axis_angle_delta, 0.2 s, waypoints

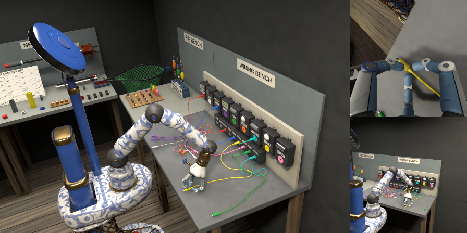R 365 -214 826, -52 -3 -85, 85 6 -52, 20, tips 0 -19 132, 16 8 132, -16 8 132. Base. Camera -45 -1334 1930, 28 83 -49, 92 -37 -10

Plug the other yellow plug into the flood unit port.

position: 0.0 0.0 -0.3; gripper: 1.8; thumb: 0.0 0.0 0.0; index: -0.3 0.0 0.0; middle: 0.3 0.0 0.0
base: 0.0 0.0 0.0
